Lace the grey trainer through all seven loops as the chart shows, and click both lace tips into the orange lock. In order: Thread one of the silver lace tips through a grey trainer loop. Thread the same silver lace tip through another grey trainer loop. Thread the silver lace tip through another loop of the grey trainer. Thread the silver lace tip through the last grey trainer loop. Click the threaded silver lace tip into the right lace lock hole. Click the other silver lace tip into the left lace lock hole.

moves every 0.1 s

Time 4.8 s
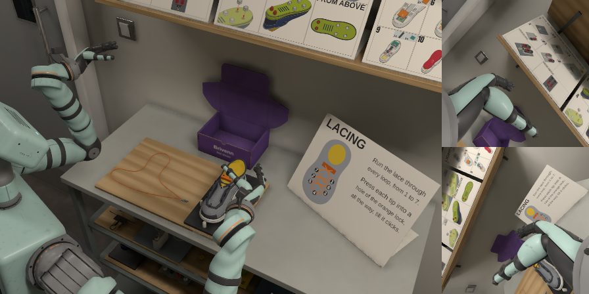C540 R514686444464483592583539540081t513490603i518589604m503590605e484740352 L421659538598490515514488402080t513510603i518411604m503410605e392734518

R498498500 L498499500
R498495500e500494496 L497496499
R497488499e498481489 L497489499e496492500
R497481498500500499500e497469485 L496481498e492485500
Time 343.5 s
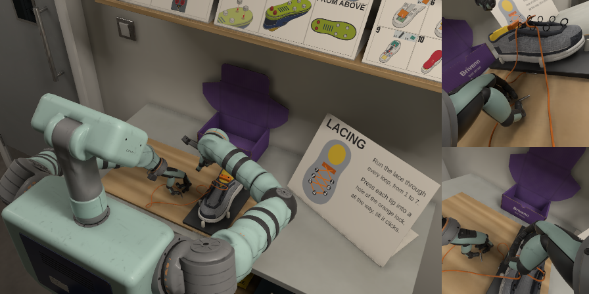C540 R484748510455590498546525585003t515528590i515551592m505536562e535702428 L465785515515594469410500456000t515470591i515452592m506464562e376722486

Lt499496500i500505500
Lt500496500i501505500
hold
Lt499501500i500501500
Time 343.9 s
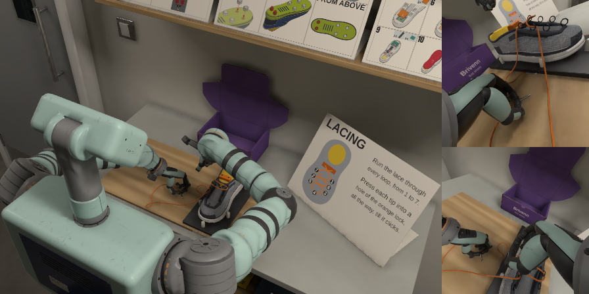C540 R484748510455590498546525585003t515528590i515551592m505536562e535702428 L465785515515594469410500456000t515468591i516456592m506464562e376722486

Lt499498498i500503498
L500500498t500496498i501505497m500500498
L500497498m500500497
L500493498
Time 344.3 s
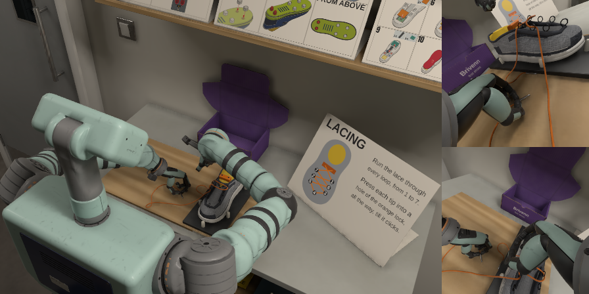C540 R484749510455589498546525585003t515528590i515551592m505536562e535702428 L465785515515594469410500456000t515468590i516456592m506464560e376722486

L500490499t500495498i500505497m500500497
L500489499t500497499i500504498m500500497
L500492498i500503498
Lm500500498
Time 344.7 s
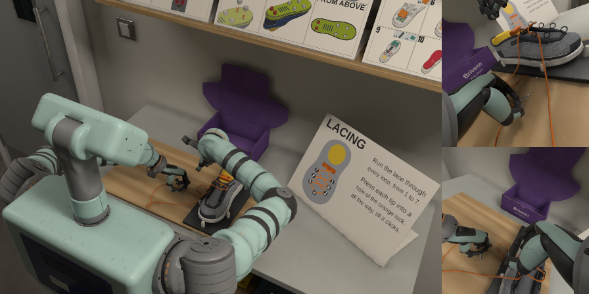C540 R484748510455590498546525585003t515528590i515551592m505536562e535702428 L465782515515594469410500456000t515468591i516456592m506464557e375721487

L500498499m500499499
hold
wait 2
L500493499t500495498i501505497m500500499
L500487499t500495497m500500498
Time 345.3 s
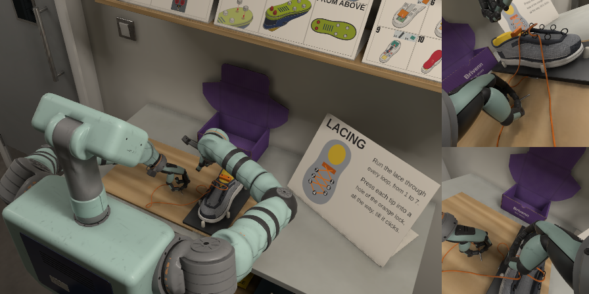C540 R484749510455589498546525585003t515528590i515551592m505536562e535702428 L465780515515594469410500456000t515468591i516456592m506463556e375720487

L500484498
L501484498i501506496m500500498
L501484497501498499500
L500484496501495498500
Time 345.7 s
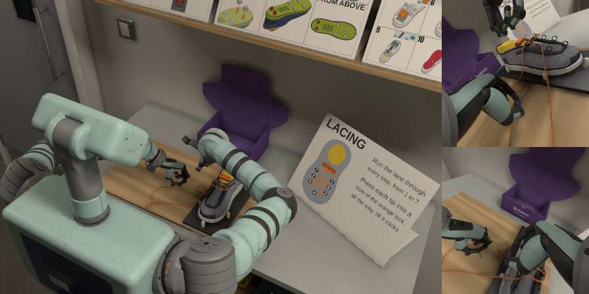C540 R484749510455589498546525585003t515528590i515551592m505536562e535702428 L465773515517594471411501454000t515468590i516456592m506463553e373717488

L500484494502491497500
L500484494503488496500i501506497
L500485493502487495500t500494497i501506496
L500487493502487495500t501493497i502507496
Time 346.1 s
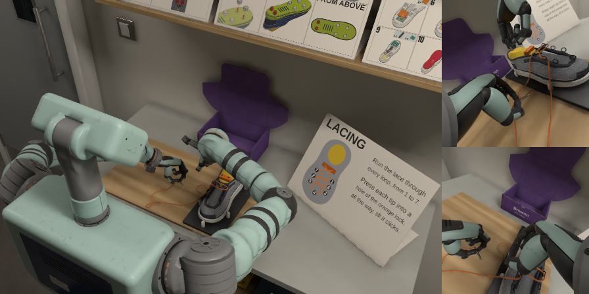C540 R484748510455589498546525585003t515528590i515551592m505536562e535702428 L465767513527594478421508439000t515468590i516456592m506463553e367716487

L501488494503487495500t501492496i502508495m500499499
L501488494503487495500t501491495i501510494
L501489494503487495500t501489494i499510493
L501490494503486495500t502488493i502512491
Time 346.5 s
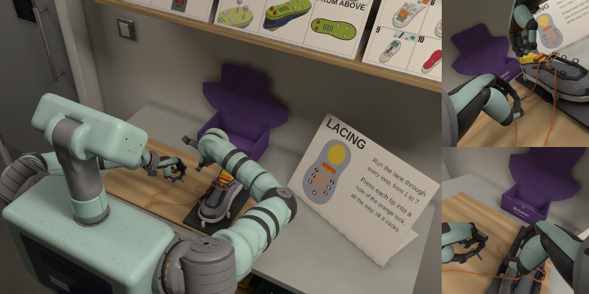C540 R484749510455589498546525585003t515528590i515551592m505536562e535702428 L466763511538592489436517425000t514468590i517456592m506462552e363723481

L501490494503486495500
L500490495503487495500
L500493496503490496500
L501495496502493498500
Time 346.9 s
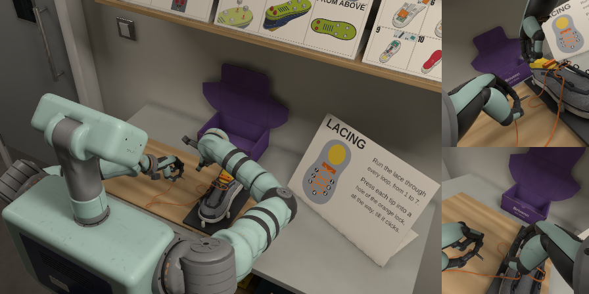C540 R484748510455589498546525585003t515528590i515551592m505536562e535702428 L466759510545590500452524416000t514468590i516456592m506462552e363731474

L501497497t502490495i502510493
Lt501493497i501507496
Lt501495497i501506496
hold
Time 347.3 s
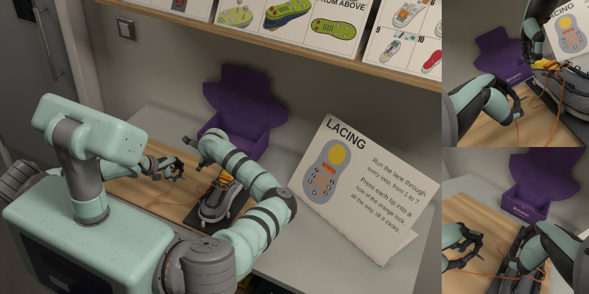C540 R484749510455589498546525585003t515528590i515551592m505536562e535702428 L466759510545589501453524415000t514468590i516456592m506462552e364733473

hold
hold
hold
R493503496501501500500
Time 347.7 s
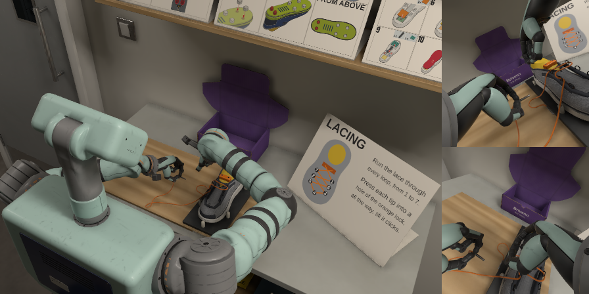C540 R484749510455589498546525585003t515528590i515551592m505536562e535702428 L466759510545589501453524415000t514468590i516456592m506462552e364733473

R484507494502503499500
R479510493502504498500e490504505
R477512492501504498500
R478511493501503499500
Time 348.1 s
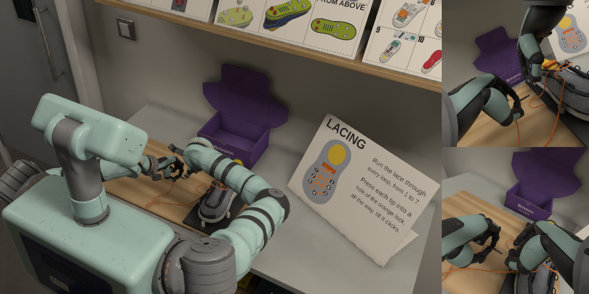C540 R475754507458590503552521583003t515528590i515551592m505536562e531705429 L466759510545589501453524415000t514468590i516456592m506462552e364733473

R483510495501502499500
R489509497
R493508500
R497506501
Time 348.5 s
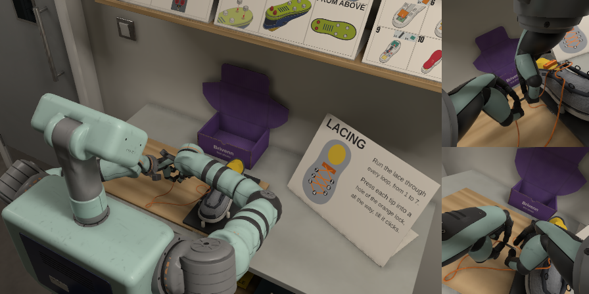C540 R470758507458591504553521582003t515528590i515551592m505536562e527708430 L466759510545589501453524415000t514468590i516456592m506462552e364733473

R498503501
R499501500
hold
hold
Rt500503500i501497500
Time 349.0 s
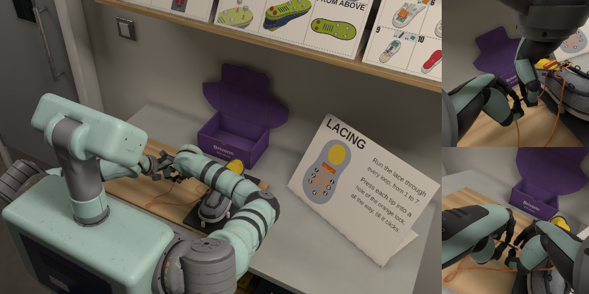C540 R469760507458591504553521582003t515528590i515551592m505536562e526708431 L466759510545589501453524415000t514468590i516456592m506462552e364733473

Rt500505500i501495500
hold
Rt500504500i500495500
Rt500503500i500495499
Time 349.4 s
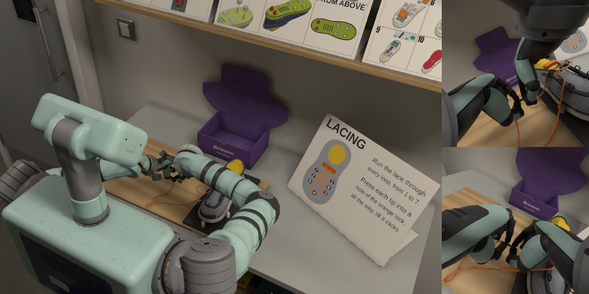C540 R469760507458591504553521582000t515532591i516546592m505536562e526708431 L466759510545589501453524415000t514468590i516456592m506462552e364733473

Rt500500499i500499499
Rt500502498i501497498m500500498
Rt500504496i501495496m500500497
hold
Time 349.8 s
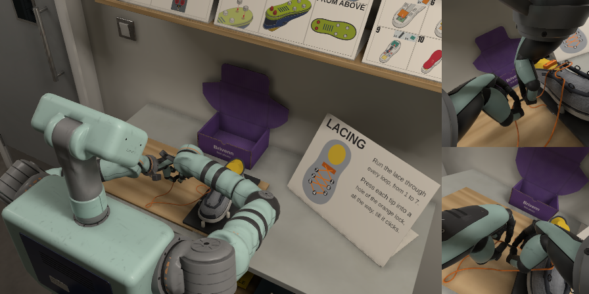C540 R470760507458591504553521582000t515532590i516545591m506536560e526708431 L466759510545589500453524415000t514468590i516456592m506462552e364733473

Rt501505498m500500497
Ri501496498m500500497
Rt500503499i500497499 Lt502496498i501503497m500501502
Rt500502499i500498499m500500497 Lt501500500i500497499m500501505
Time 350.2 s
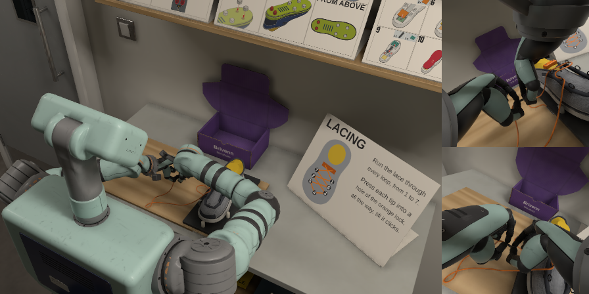C540 R469760507458591504553521582000t515532590i516545591m506536557e526708431 L466759510545589501453524415000t514468590i516456592m506462553e364733473

Lt501503500i499493499m500502507
Rm500501499 Lt500504500i499493500m499500505
Lm499500505
hold
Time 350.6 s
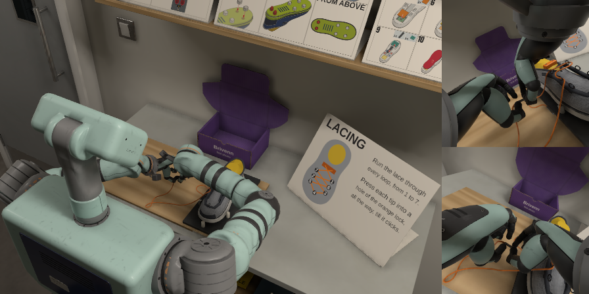C540 R469760507458591504553521582000t515532590i516545591m506537556e526708431 L466759510545589501453524415002t514471590i515449592m505463560e364733473

Lm500500502
L500498499m500500501
L497494500
L493491502i500501500
L492490503
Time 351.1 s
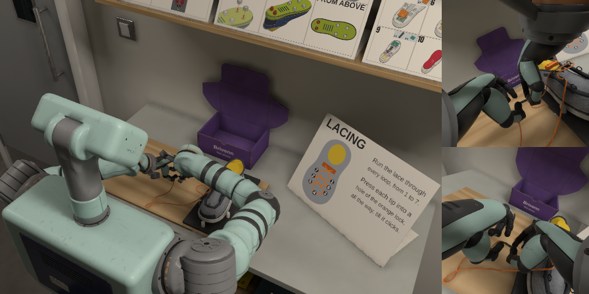C540 R470760507458591504553521582000t515532590i516545591m506537556e526708431 L465758511545589501453524415003t514472590i515448592m505463562e362731473

L493490502
L496493501
hold
hold
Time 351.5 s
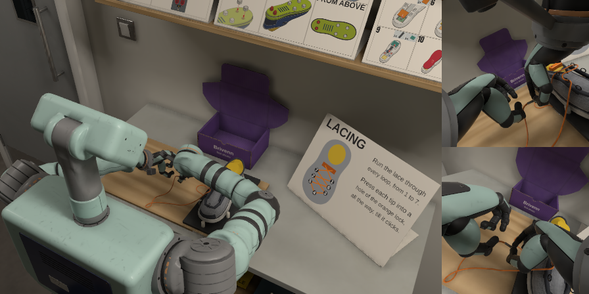C540 R469760507458591504553521582000t515532590i516545591m506537556e526708431 L463755512545589501453524415003t514472590i515449592m505464562e360729474

hold
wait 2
L503501497500501499500e501499502
L506505495500502499500
L508507494500503500500
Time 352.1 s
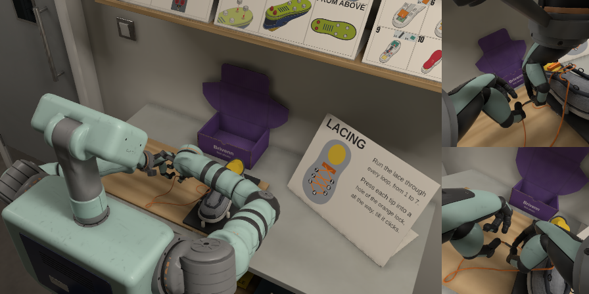C540 R469760507458591504553521582000t515532590i516545591m506537556e526708431 L464756511546589500452524416003t514472590i515449592m505464562e361730474

L508507494500504500500
L507506495500503500500
L505504496500502500500
hold
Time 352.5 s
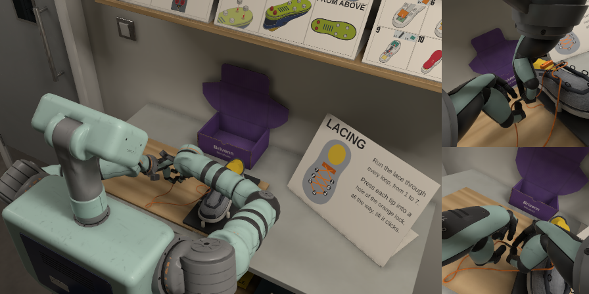C540 R470760507458591504553521582000t515532590i516545591m506537556e526708431 L467760510545589498448524418003t514472590i515449592m505464562e363731474

L501499498
Lt500498500i500503500
Lt500496500i500505500
Lt500496500i500505500
Lt501496500i501505499
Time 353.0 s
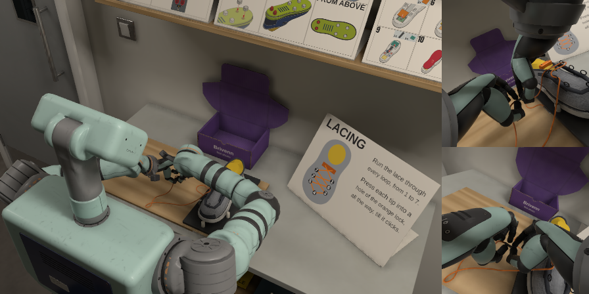C540 R469760507458591504553521582000t515532590i516545591m506537556e526708431 L467760509545589497448524418000t514470590i515452592m505464562e363731474

Li501505499
Lt500500499i500502499
Lt501496497i501505497m500500498
Lt501491494i502508494m500500497
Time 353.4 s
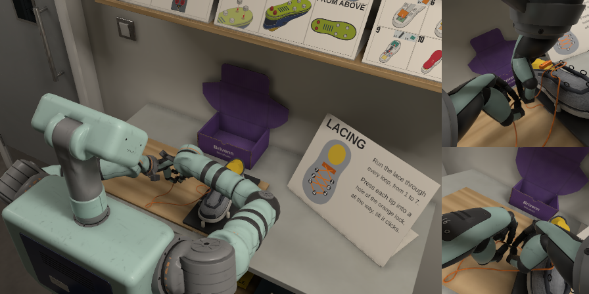C540 R469760507458591504553521582000t515532590i516545591m506537556e526708431 L467760509545589497448524418000t515469590i516455592m505464562e363731474

Rt500501499i500498499 Lt501490494i502509494
Rt500501500i500499500 Lt501489494i502510494m500500497
Rt500499500i500501500 Lt501493497i501507497
Ri500502500 Lt501496498i501504498m500500497
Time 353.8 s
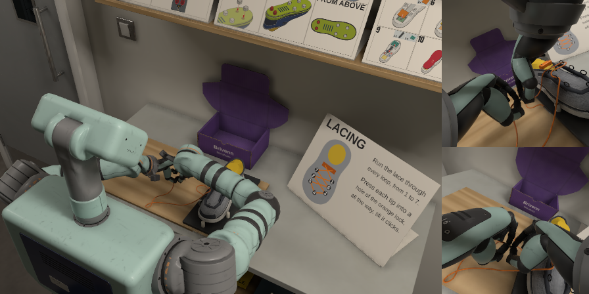C540 R469760507458591504553521582000t515532590i516545592m506537556e526708431 L467760509545589497448524418000t515468590i516456592m505463558e363731474

Rt500498500i500502500
Rt500496500i499505500m500500501 Lm500500497
Rt500497500m500500502
Rm500499504
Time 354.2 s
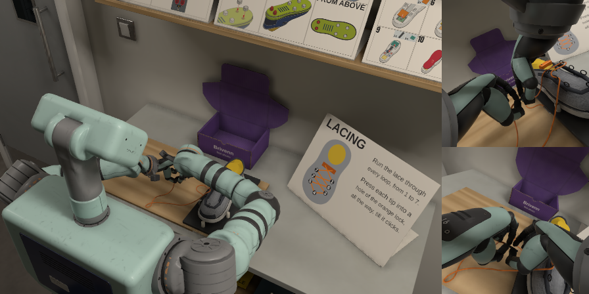C540 R469760507458591504553521582002t515529590i515549591m506537557e526708431 L467760509545589497448524418000t515468590i516456592m505463555e363731474

Rm500500502 Lm500499498
Rm500500502
Rt500500501m500500502
hold
Rm500500502
hold
Rm500500502
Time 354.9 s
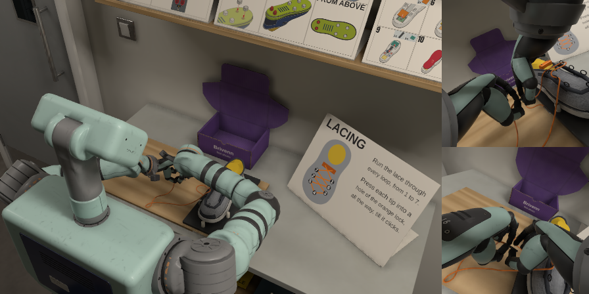C540 R469760507458591504553521582003t515528591i515551592m506537561e526708431 L467760509545589497448524418000t515468590i516456592m505462553e363731474

hold
R501498498
hold
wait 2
R502495498
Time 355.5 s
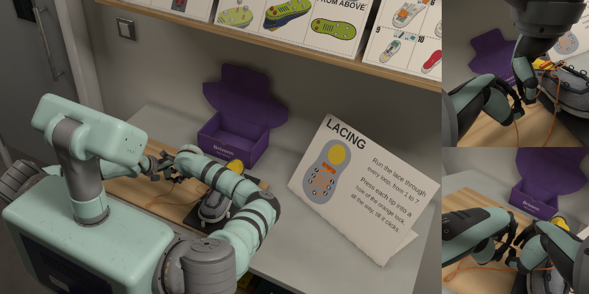C540 R470760507458591504553521582003t515528591i515551592m506536563e526708430 L467760509545589497448524418000t515468590i516456592m505462553e363731474

R503492496
R505490496
R507489496 L500498498
R512487499500499500500 L499497499500498500500
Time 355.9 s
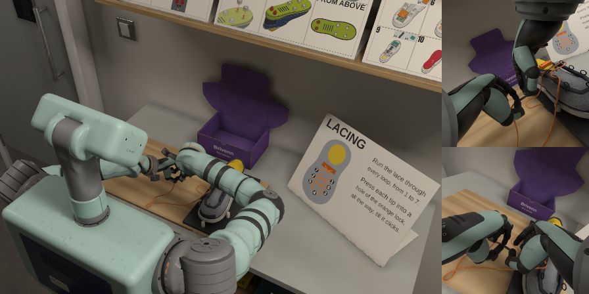C540 R472756506458591504553521582003t515528591i515551592m506536563e529707430 L467760509545589497448524418000t515468590i516456592m505462553e363731474

R516486501500498501500 L499496499501495500500
R521486503499497502500 L499496499501494500500
R523487505499496502500 L499497499500495500500
R521488505499496502500
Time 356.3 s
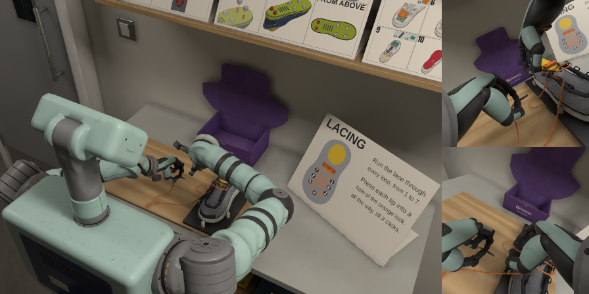C540 R480751508456590501549522584003t515528591i515551592m506536563e534704428 L466759510546589501454524414000t515468590i516456592m505462553e364733472

R517490503499497502500 L500498499
R509494501500498501500
hold
hold
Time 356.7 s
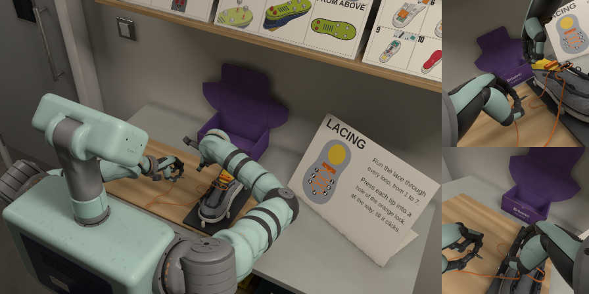C540 R485748509455589499546524586003t515528591i515551592m506536563e536702427 L466759510546589501455524414000t515468590i516456592m505462553e364733472

hold
hold
R508502489 L512498492500498504500
R516505478501501499500t500503499i500497499m500500499 L525498485500496509500
R522508470502501498500t500502500i500498500m499500500 L534498481500494511500t500494497i500505497
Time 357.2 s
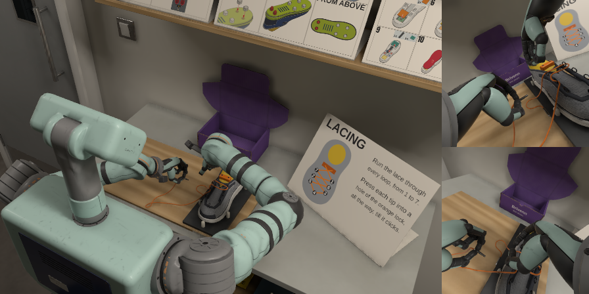C540 R487749506455589500546523586003t515528591i515551592m506536563e541704423 L469759508542591502456522413000t515468590i516456592m505462553e371736473

R525510466502501498500t500501499 L537498479500494512500t501493496i501506496
R525511466502501498500t500503499i500497499m500500499 L535498479501495511500t501492496i501507496e551507499
R523512468501501498500t500499500i500499500m500501500 L530500482501497508500t501491495i502508495
R518512474501501499500t500501499i500498499m500500499 L523504486t501490494i502509494
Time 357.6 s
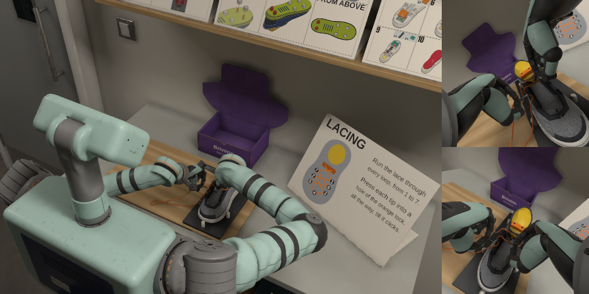C540 R499755491459591504549518585000t515531590i515548591m505536562e552707410 L486760499525597505460515410000t515468590i516456592m505462553e393740472

R512511481t500501501i500499501m500500501e511503481 L517507490500499501500t501489494
R506511489t500501500i500499500 L512508492t501493496i501506496
R502512495t501503499i501497499m500500499 L509508492t500495498i501505497
R498513499t500501500i500500501m500500501 L506505491
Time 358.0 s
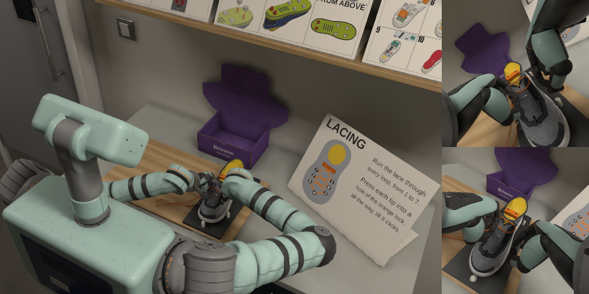C540 R503760486459591505549517585000t515532590i515547592m505536562e555709404 L492763496524597505460515409000t515468590i516456592m505462553e400741469

R497512501500500499500t500500501i500500501 L503502490
R497509501m500500501 L500500491
R497505501t500497501i500503500 L499500492
Rt500494500i499506499
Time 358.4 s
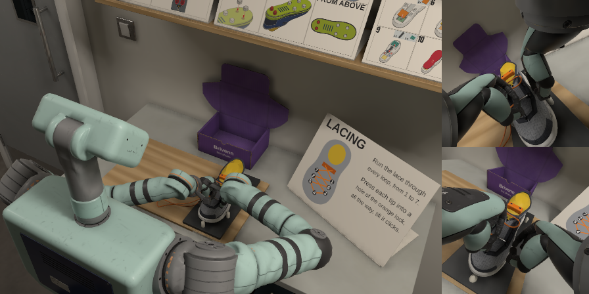C540 R502766486459591505549517585000t515532591i516547592m505536563e553712404 L494765492524597505460515409000t515468590i516456592m505462553e401743467

hold
R499499499
hold
hold
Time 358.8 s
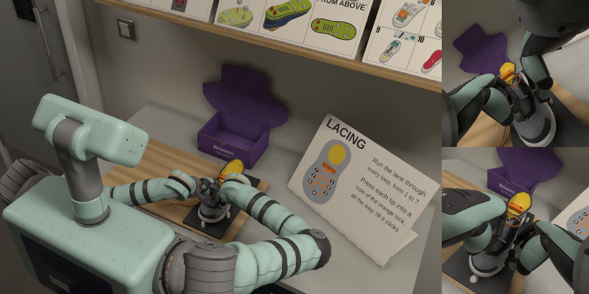C540 R502766486459591505549517585006t515526591i515552591m505536563e553712404 L494765491524597505460515409000t515468590i516456592m505462553e401743467

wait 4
R499499500 L498499500
hold
R499498500
hold
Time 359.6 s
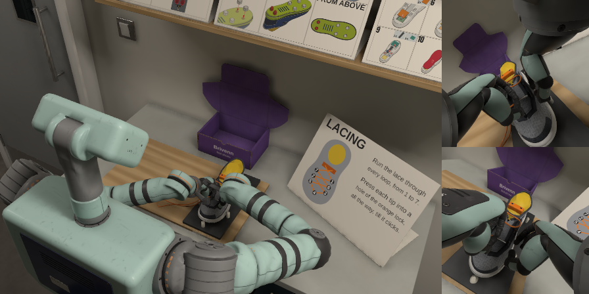C540 R502766487459591505549517585006t515526591i515552591m505536563e553712405 L493765492524597505460515409000t515468590i516456592m505462553e400743467

hold
L497498500
L495497501
L494497501
L495498502
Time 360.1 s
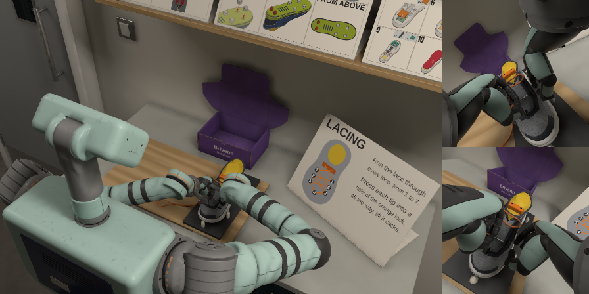C540 R502766487459591505549517585006t515526591i515552591m505536563e553712405 L492764492524597505460515409000t515468590i516456592m505462553e399743467

L497498503500503500500
L499498503500506500500
L500498503500510501500
L501498503499513501500e492486519
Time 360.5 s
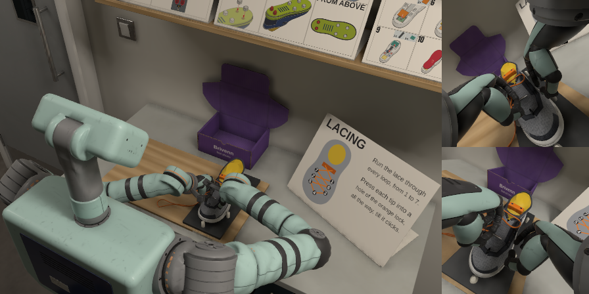C540 R502766487459591505549517585006t515526591i515552591m505536563e553712405 L491764494524597503452514413000t515468590i516456592m505462553e396741471

L502498503499514501500
L502498502499514501500t501494497i501506496
L502497501499512501500t501495497i501505497
L502498501500508500500t501494497i501506497
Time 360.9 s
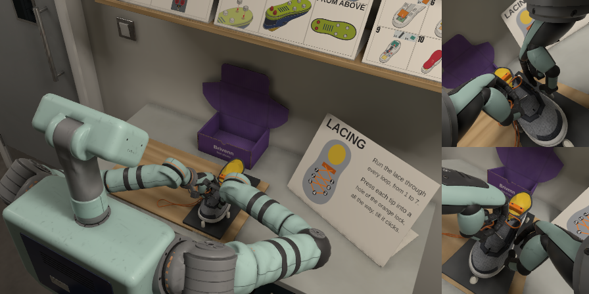C540 R502766487459591505549517585006t515526591i515552591m505536563e553712405 L493764495522598497435512425000t515468590i516456592m505462553e394735477

L502499500500504500500t501495497i501505497
R499499499 L502499498
L502499496
L502499496
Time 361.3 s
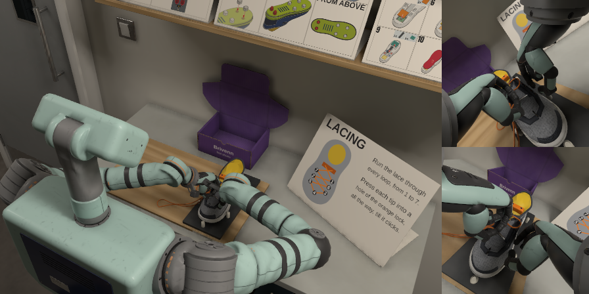C540 R502766487459591505549517585006t515526591i515552591m505536563e553712405 L494764494522598496433512427000t515468590i516456592m505462553e394734478

L502499496
L501499497
L500499498
hold
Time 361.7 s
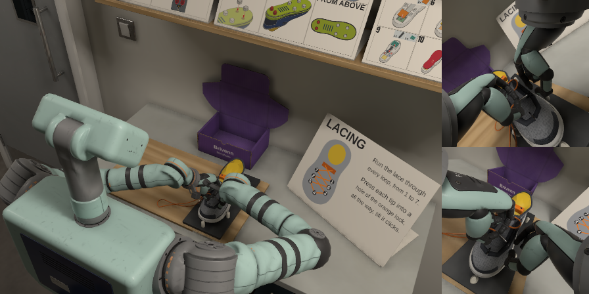C540 R502766487459591505549517585006t515526591i515552591m505536563e553712405 L494765493522598496433512427000t515468590i516456592m505462553e395735478

hold
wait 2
R499498499499500501500 L501499498
R498498499498500501500 L502499497
R498498499498500501500 L502499497
